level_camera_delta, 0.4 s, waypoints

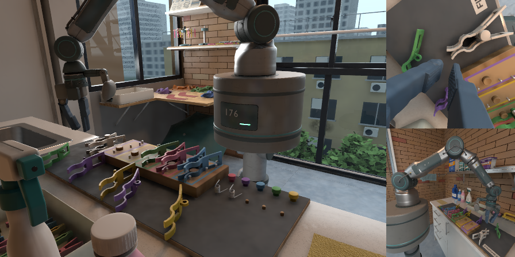R -367 231 828, 3 100 0, 100 -3 9, 15. Base. Camera 347, -1 28 96, 100 3 0

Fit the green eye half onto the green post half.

R422533528501508504500 B500500500
